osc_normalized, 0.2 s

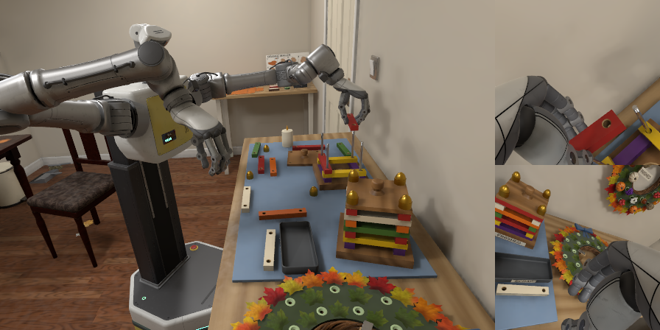R 545 -343 260, 0 0 -100, 98 -18 0, 30, tips 15 27 134, 25 73 135, 7 74 135, -11 74 132. L 747 207 212, 0 0 -100, -96 -29 0, 19, tips 15 -31 134, 25 -66 135, 6 -66 135, -11 -65 131. Base. Camera 954 -881 558, -46 78 -42, 88 47 -8

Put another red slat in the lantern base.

[0.000, -0.005, -0.002, 0.000, 0.000, 0.000, 0.43, 0.000, 0.000, 0.000, 0.000, 0.000, 0.000, 0.000, 0.000, 0.000, 0.000, 0.000, 0.000, 0.129, -0.156, 0.027, -0.005, -0.009, 0.142, 0.92, -0.007, 0.000, 0.003, 0.000, 0.000, 0.000, 0.000, 0.000, 0.000, 0.000, 0.000, 0.000, 0.000, 0.000, 0.000]
